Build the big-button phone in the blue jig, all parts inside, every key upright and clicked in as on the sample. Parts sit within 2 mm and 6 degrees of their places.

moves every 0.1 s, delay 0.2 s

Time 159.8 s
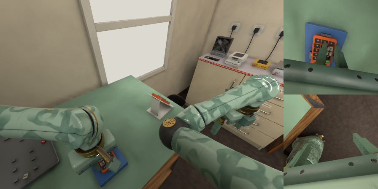C540 R587607320501600501597499523110e523579297 L466608286500600500424500435019e395541277

L475495509500506500510
L461498514500509500500e470509475
L451500517500512500500
L445500519500516500500
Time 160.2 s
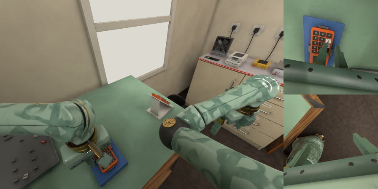C540 R587607320501600501597499523110e523579298 L460604289500600500421500439025e390539273

L444500520500520500500
L444500520500522501500
L444500520500522501500
L444499520500522501500
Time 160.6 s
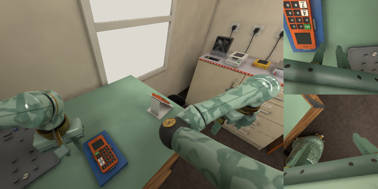C540 R587607320501600501597499523110e523578298 L438604297501600500408501460029e376544258

L444499520500522501500
L443500520501520501500
L445501520501516501500
L450501519501513501500
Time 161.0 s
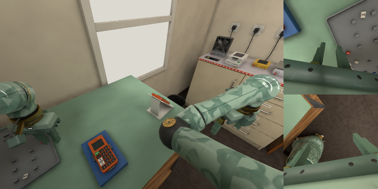C540 R587607320501600501597499523110e523579298 L413604306501600499400500493029e370547248

L455504517500511501500
L467512512500508501500
L479517508501505500500
L489515505501503501500
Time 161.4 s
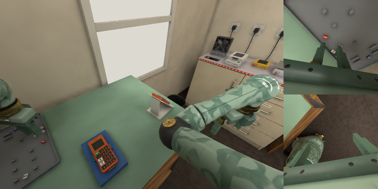C540 R587607320501600501597499523110e523579298 L390605315500600499401501514029e369549245

L497510503501501501500
L500505501
hold
hold
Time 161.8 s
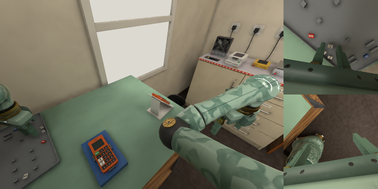C540 R587607320501600501597499523110e523579298 L384612317500600499402500519029e370552246

hold
hold
L500503500500501500491
L500507500
L500507499
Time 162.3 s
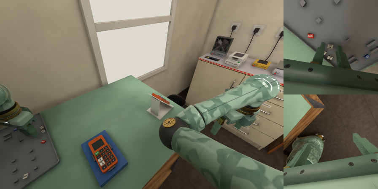C540 R587607320501600501597499523110e523579298 L384612317500600500402500519024e370552246

L501505499
L501503499
L500501500500500500480
hold
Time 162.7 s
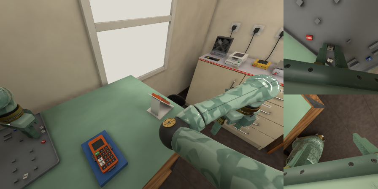C540 R587607320501600501597499523110e523579298 L384615317500600500402500520020e370554246

hold
hold
L501498499
L501490499
L503482498
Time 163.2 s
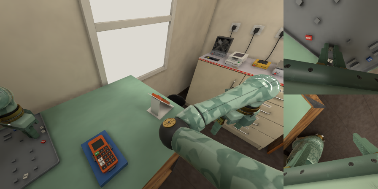C540 R587607320501600501597499523110e523579298 L384615317500600500402500520013e370554246

L512475495500497500500
L523473491500495500500
L537482485500492500500
L549493481499488500500
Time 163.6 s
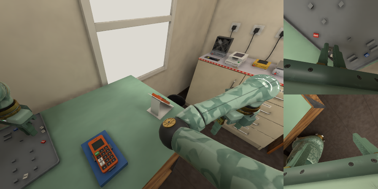C540 R587607320501600501597499523110e523579298 L388607316500600500401500517013e369551246

L555499478499484499500
L558500477500482499500
L558500477500479499500
L559500477499477499500
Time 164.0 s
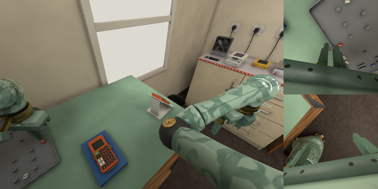C540 R587607320501600501597499523110e523579297 L409604307499600500400499497013e369548246

L559500478499477499500
L559499477499478499500
L558499477500480499500
L559500477500482499500
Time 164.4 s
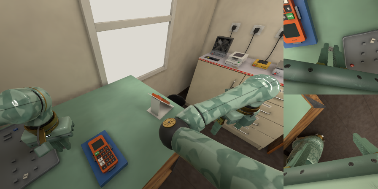C540 R587607320501600501597499523110e523579297 L434604297499600500407499464013e374545254

L556500478500485499500
L550500480500488499500
L539500484499492499500e531497525
L528500489499494499500
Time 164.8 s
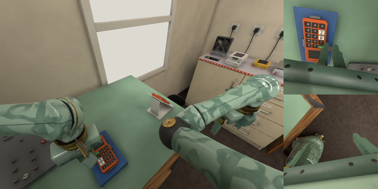C540 R587607320501600501597499523110e523579297 L458604287499600500419499442013e386540269

L516503494
L506504497
L502503499
hold
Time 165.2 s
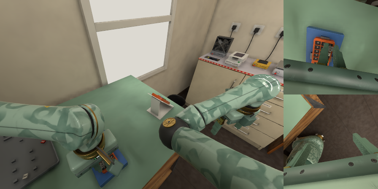C540 R587607320501600501597499523110e523578298 L468604283500600499423499436013e396539277

L500500500
hold
L500500499
L500502499
L501505499
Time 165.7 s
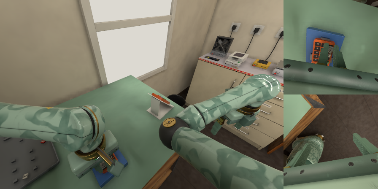C540 R587607320501600501597499523110e523578298 L468605283500600499423499436013e397540278

L501505500
L500504500
L500505499
L500506499
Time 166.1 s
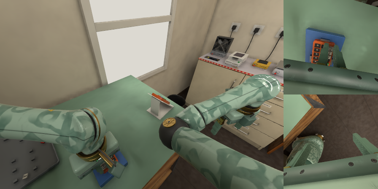C540 R587607320501600501597499523110e523578298 L469607283500600499423499436013e397541278

hold
L500505499500500500500
L500503499
L500501499
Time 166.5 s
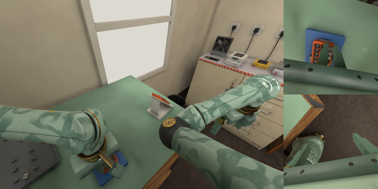C540 R587607320501600501597499523110e523579298 L469608284500600500423500436013e397541278

L500500499
hold
hold
L500500499500500500510
L500500499500500500506
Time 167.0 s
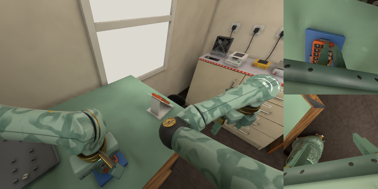C540 R587607320501600501597499523110e523578298 L469607283500600500423500436013e397541278

hold
hold
L499497500
L498491500
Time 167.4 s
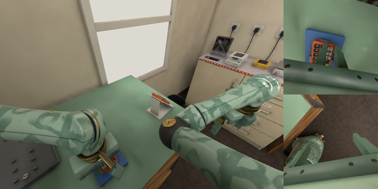C540 R587607320501600501597499523110e523578298 L469608283500600500423500436019e397541278

L492489503500502500500
L481493507500505500500
L467497512500508500510
L454499516500512500500e465511469
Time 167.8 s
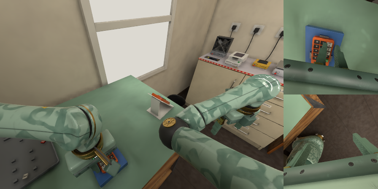C540 R587607320501600501597499523110e522578298 L466604284500600500422500438019e395539277

L446500519500516500500e464513464
L444500519500520501500e468511464
L443500520500522501500
L443500521500523501500
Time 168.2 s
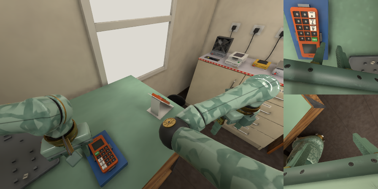C540 R587607320501600501597499523110e523578298 L445604292501600500410501456029e381543264

L443500521500523501500
L443500521500521501500
L445500520501517501500
L450502518501514500500
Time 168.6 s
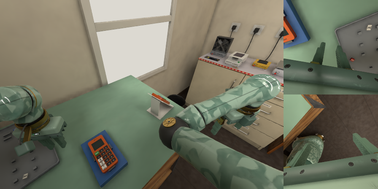C540 R587607320501600501597499523110e523578298 L420604302500600499401500489029e371546250

L458507515500511500500
L470516511500507501500
L483518507501504501500
L493513503501502501500
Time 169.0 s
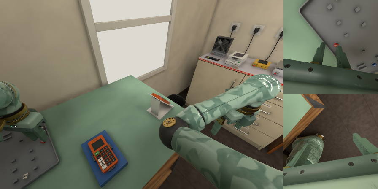C540 R587607320501600501597499523110e523578298 L400607309501600499400501508029e368549244

L498506501
hold
L501500500
hold
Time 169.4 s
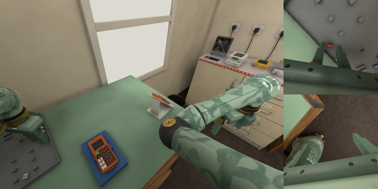C540 R587607320501600501597499523110e523578298 L397612311500600499401500511029e368552244

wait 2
L500504499500501500491
L500508499
L500507500500501500500
L501505500
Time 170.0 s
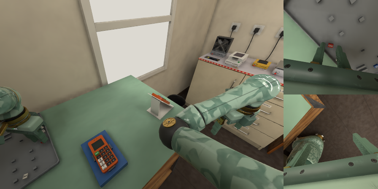C540 R587607320501600501597499523110e523578298 L397613311500600500401500511021e368552244

hold
L500501499500500500480
hold
L500498500
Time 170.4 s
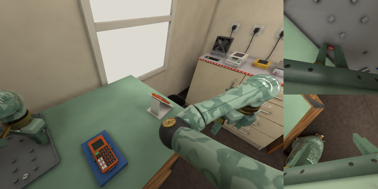C540 R587607320501600501597499523110e523578298 L397615311500600499401500512020e369553244

L500489500
L503480499501503500500
L512474498500513500500
L522474497500524500500
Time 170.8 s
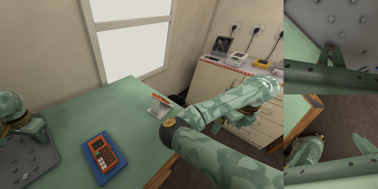C540 R587607320501600501597499523110e523578298 L397613311500600499401500512013e369552244

L535483495500536500500
L546494493499545500500
L553499493499549500500
L554500493500549500500
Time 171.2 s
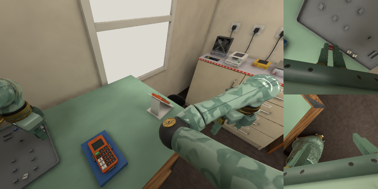C540 R587607320501600501597499523110e523578298 L406604309500600500411500546013e369550246

L555500492500550500500
L555499493500550500500
L555500493500550500500
L556500492500550499500
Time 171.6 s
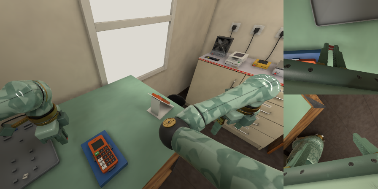C540 R587607320501600501597499523110e523578298 L430604306500600500468500595013e376553257

L551500492500548499500e531515526
L545499494500546500500e531515523
L535500495500537500500
L525500496500527500500
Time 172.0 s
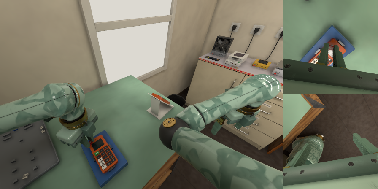C540 R587607320501600501597499523110e523578297 L453604303500600500542500591013e389558270

L513503497500516499500
L505505499500506499500
hold
hold
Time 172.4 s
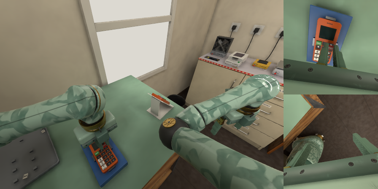C540 R587607320501600501597499523110e523579297 L465604301500600500576500565013e398562276

hold
L500502499500498500500
L500505499500497500500
L500505499
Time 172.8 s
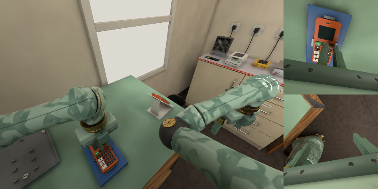C540 R587607320501600501597499523110e523579298 L465605301501600500577500564013e398563276

L500504500500499500500
L500505500
L500507499
hold
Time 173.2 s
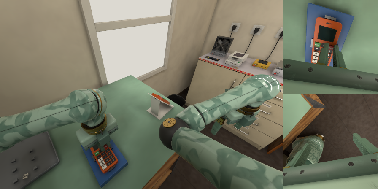C540 R587607320501600501597499523110e523579298 L465607301501600500575500566013e398564275

L500506499
L500503499
L500501499
L500500499
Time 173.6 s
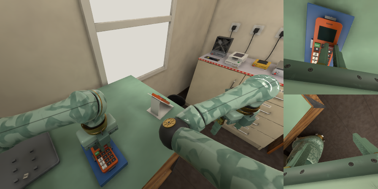C540 R587607320501600501597499523110e523579298 L465608301501600500575500566013e398564275

hold
hold
L500500499500500500510
L500500499500500500506
hold
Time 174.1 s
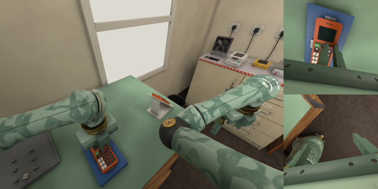C540 R587607320501600501597499523110e523579298 L465607301501600500575500566014e398564275

hold
L499496500
L498490499500499500500
L491489496500495500500
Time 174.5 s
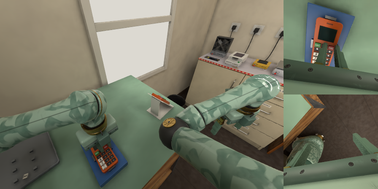C540 R587607320501600501597499523110e523579298 L465607301501600500575500566019e398564275

L478494492500489500500
L464498488500481500510e469496476
L451499483500473500500e460495464
L443499480500467500500e456491455
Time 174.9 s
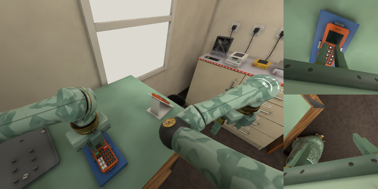C540 R587607320501600501597499523110e523579298 L458604299501600500566500575019e393560273

L440499480500464500500e458489448
L441500480499464500500
L441500479499464500500
L442501479499465500500
